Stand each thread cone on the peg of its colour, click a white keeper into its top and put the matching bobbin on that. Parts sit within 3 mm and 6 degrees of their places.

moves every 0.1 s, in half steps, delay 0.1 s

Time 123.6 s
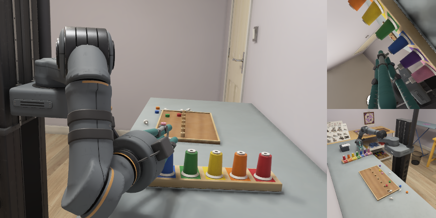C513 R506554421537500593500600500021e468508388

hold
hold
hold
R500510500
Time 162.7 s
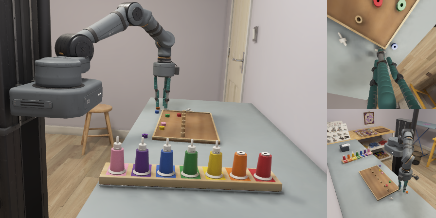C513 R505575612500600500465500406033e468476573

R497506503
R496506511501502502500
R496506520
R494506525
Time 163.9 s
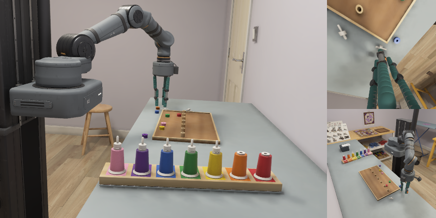C513 R504574615500600500464500407033e468476575

R500512496
R500512500
R499506503
R499506512
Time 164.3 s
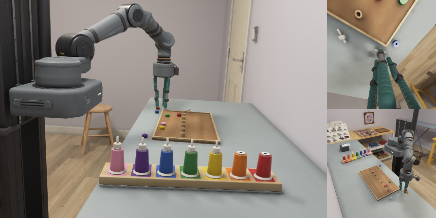C513 R504575615500600500464500407033e468477575

R497506521
R496506524
R496506524
R497506517
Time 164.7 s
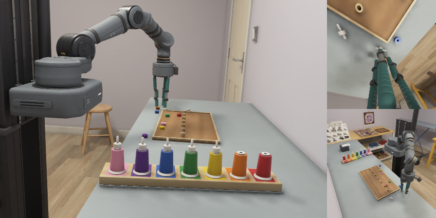C513 R503575619500600500464500407033e468479577

R499504507
R500494500
R502482495
R504480480
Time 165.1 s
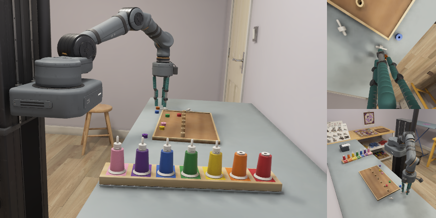C513 R503574620500600500464500407033e468478577

R507488468
R506496471
R506500480
R502500490
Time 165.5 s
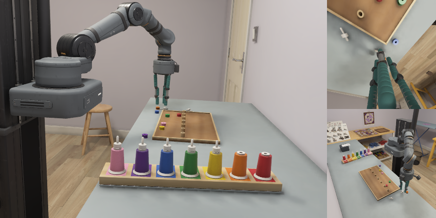C513 R505572614500600501464501407033e468474574

hold
hold
hold
hold
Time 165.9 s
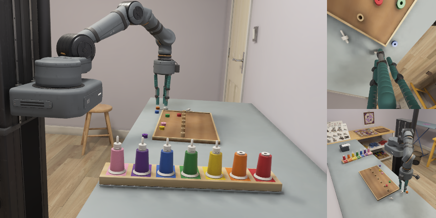C513 R505572614500600501464500407033e468474573

R499518498e497516503
R499536498499500498500
R499538498
R500528500
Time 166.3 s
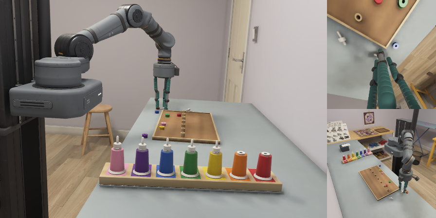C513 R505578613500600500464500407033e468478574

R502514499
R500504500
R500500500500500500467
hold
hold
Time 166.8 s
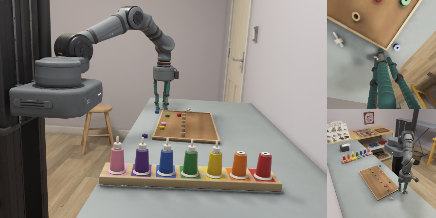C513 R504579613500600500464500407033e468479575

hold
hold
hold
hold
hold
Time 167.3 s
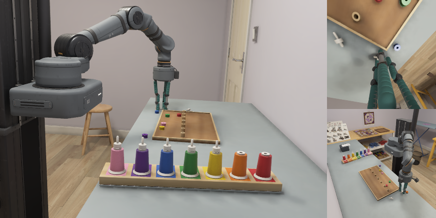C513 R505579613500600500464500407022e468479575

hold
hold
hold
hold
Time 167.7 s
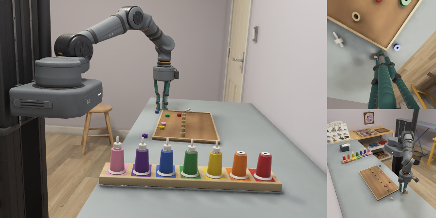C513 R504579613500600500464500407021e468479575

hold
hold
R500480500
R502456499
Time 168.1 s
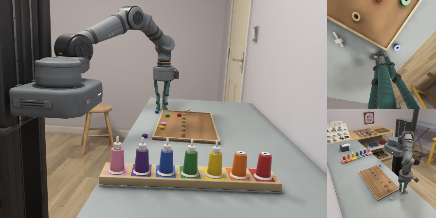C513 R505576613500600500464500407021e468478574

R504428489496496500500
R509412476491492500500
R518410457486488502500
R526420437479484503500
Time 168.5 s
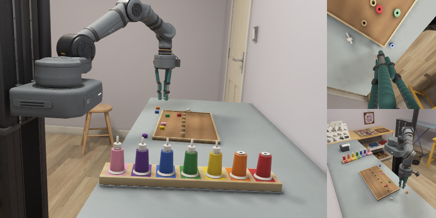C513 R507561608501600495469495405021e468469571

R536438420473480504500
R540454409471478504500
R543470401472478506500
R543482397473478508500
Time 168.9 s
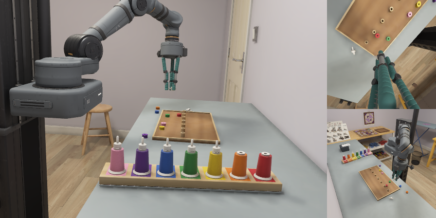C513 R515550590500597477485477404021e474465566

R545492396473478508500
R545496396471478509500
R542498395471478509500
R542498395471478509500
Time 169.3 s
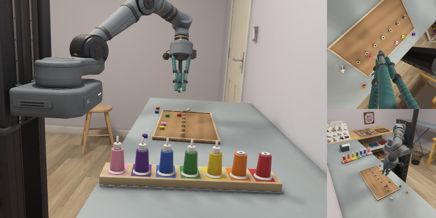C513 R524548568500591458502458409021e481465561

R539498394472480511500e527510483
R538498395473480512500
R536496396473480512500
R535496394473482512500
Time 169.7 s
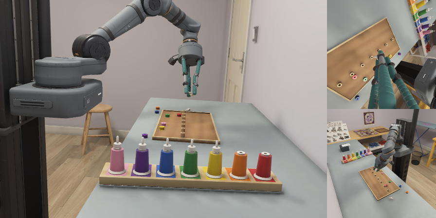C513 R532548545500581441520443421021e487466557

R532498393474484514500
R531498394474482514500
R529496394473482517500
R529494394473484517500
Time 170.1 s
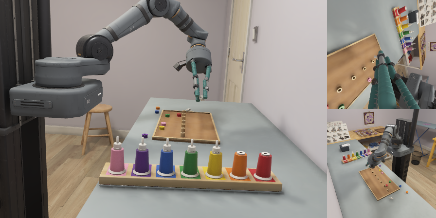C513 R540547519499566425539431439021e494468551

R528496393473486517500
R523496393473488519500
R519496392473488519500
R519496392473488519500
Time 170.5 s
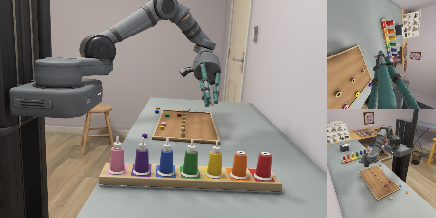C513 R545546496499550414554427457021e502470543

R517496393474488521500e530522464
R515494394474490521500
R513494393474490521500
R512496391474492521500
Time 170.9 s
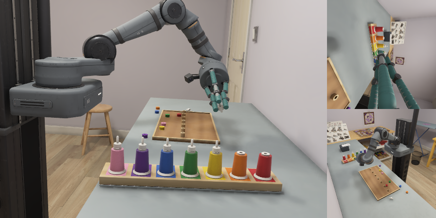C513 R547545476499535406566430473021e509475534

R509496390474494521500
R506496392474494521500
R504496393473494523500
R504496393473496523500
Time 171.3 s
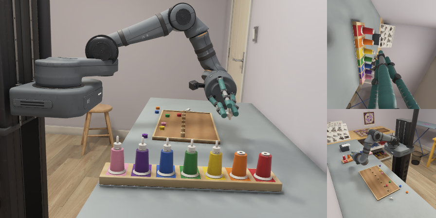C513 R549544449499514401580440490021e518481522

R504498393476498520500
R503502395480498518500
R502510404486498513500
R502518418491498509500
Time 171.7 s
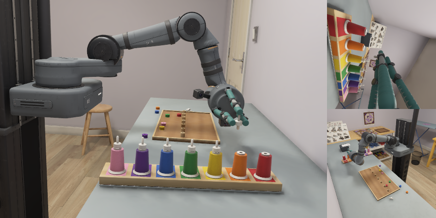C513 R549545429499502400586449498021e525490505

R501524449e509534461
R500524480
R502514499
hold
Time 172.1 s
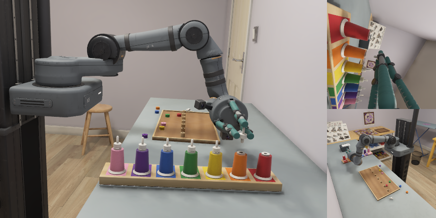C513 R550549423499500400587450500021e526495500

hold
hold
hold
hold
R500502500
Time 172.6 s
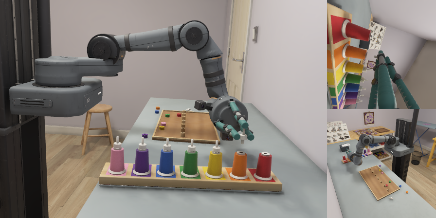C513 R550549423499500400587450499021e526495500

hold
hold
hold
R499510503
R497522503
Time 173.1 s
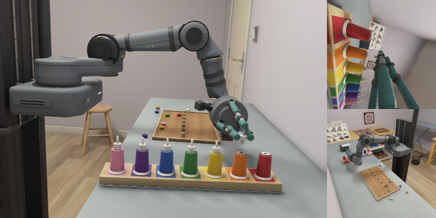C513 R550549423499500400587450499021e527495500

R499524503
R500522500
R500516500
R500514500500500500500
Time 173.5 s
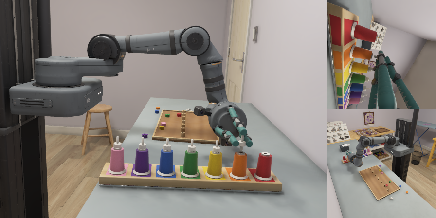C513 R549554423499500400587450499021e527500500

R500508500
hold
hold
hold
R500508500
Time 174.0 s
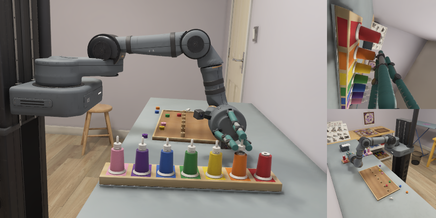C513 R549556423499500400587450499021e528501500

R500516500
R500518500
R500516500
R500520500
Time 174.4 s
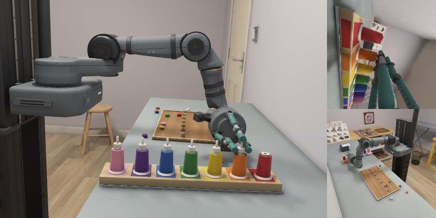C513 R549557423499499400586449500021e528504500

R500524500
R500524500
hold
R500516500
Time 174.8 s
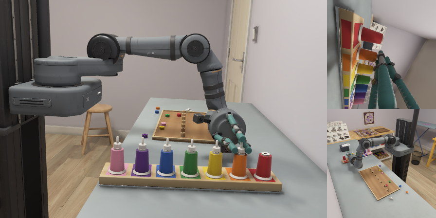C513 R549557423499498400586448501021e528505500

R500506500
R500496500
R498488501
R498488501
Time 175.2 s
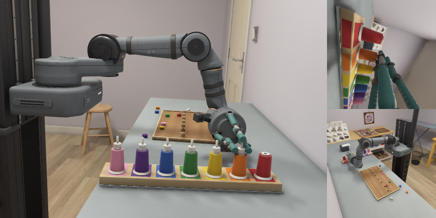C513 R549556423500500400587450500021e528501500

hold
hold
hold
R498498501
hold
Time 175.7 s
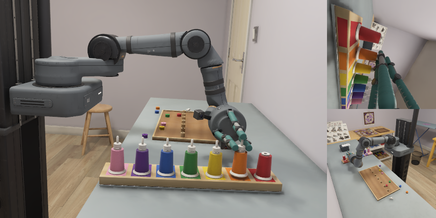C513 R549556423499500400586450500021e528501500

hold
hold
R500508500
R500514500500500500512
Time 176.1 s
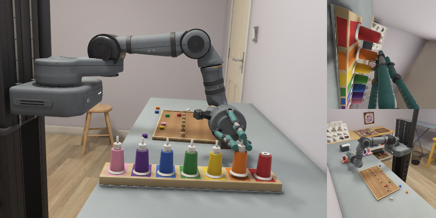C513 R549556423499500400586450499021e528501500

R498512501
hold
R501500502
hold
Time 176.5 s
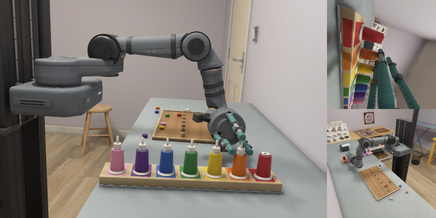C513 R549557423499500400586450500033e528502500

hold
R500496500
R500476500
R499456507
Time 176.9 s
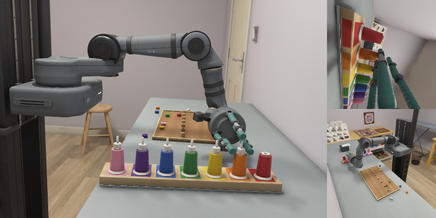C513 R549554423500500400586450500033e528500500

R498454543504500498500
R495466581510500498500
R494484608517500494500
R492498613522498490500e462452586
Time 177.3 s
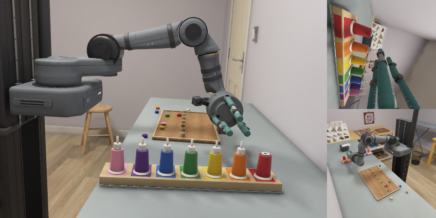C513 R549548438500507400585448497033e524489512

R493506611525496488500e453452581
R493508611528496489500
R494510613529494491500
R496510612528490494500
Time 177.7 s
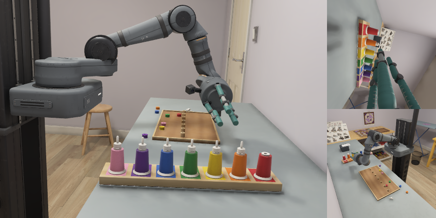C513 R547550462506527404581443489033e514479528

R496508612528488494500
R496508612528486494500
R494508613527486496500
R494508613526484499500
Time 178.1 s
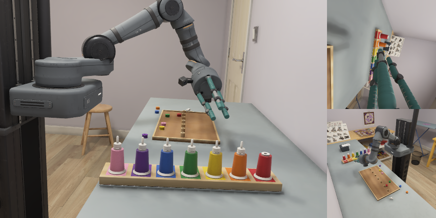C513 R546551486517545412580442486033e502470540

R496508612525482502500
R496508612523482503500
R496508612522482505500
R497508614523480507500
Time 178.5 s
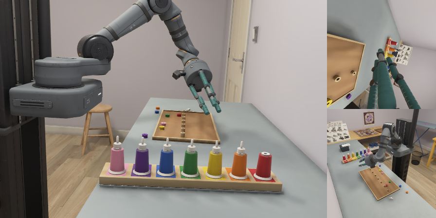C513 R545553514528561426584446488033e492464549

R494508613524480509500e457486526
R494508613523480512500
R494506613524478513500
R495506614523478516500
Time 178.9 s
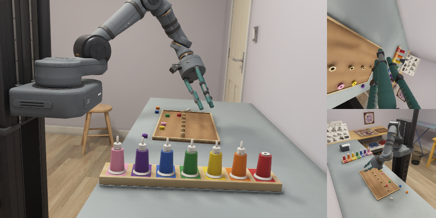C513 R544555538533575442589456493033e484461554

R494508613524478518500
R494508613524478520500
R493508611525478521500
R493508611524480524500
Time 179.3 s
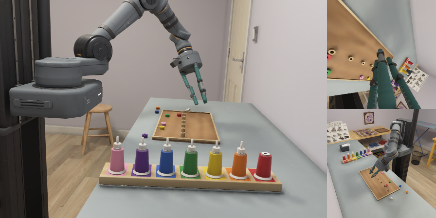C513 R542556560529586459595468500033e483462557

R495508610524480524500
R494508608526482523500
R493512604527482525500
R493516604527482525500
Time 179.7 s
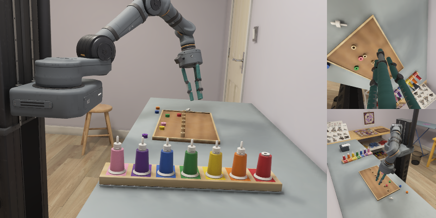C513 R541558584517596479598485509033e488468561

R495522604526484523500
R494530602525488521500
R493544587519492518500
R499554569514494511500
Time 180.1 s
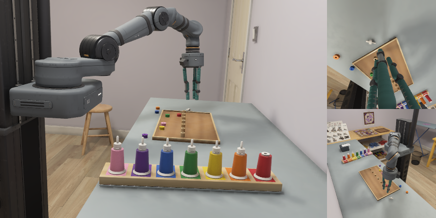C513 R538566607502600497598499518033e495484566

R501550541510496507500
R503538516
R503520501
R502508499
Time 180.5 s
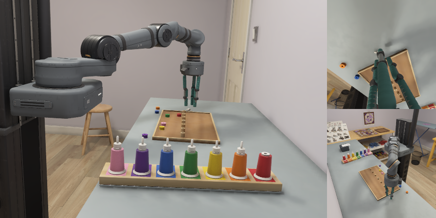C513 R538572611500600500598500519033e498494568

hold
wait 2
R502500499
R502502499
R500516500
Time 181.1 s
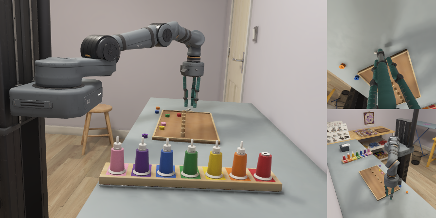C513 R539572611500600500598500519033e498494568

R500532500
R500536500
R501528502
R501514502
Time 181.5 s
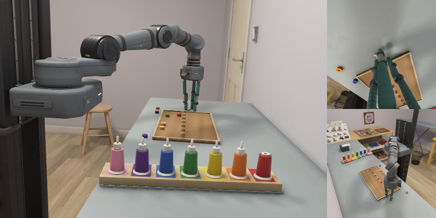C513 R539578611500600500598500519033e498497569

hold
hold
R500500500500500500467
hold
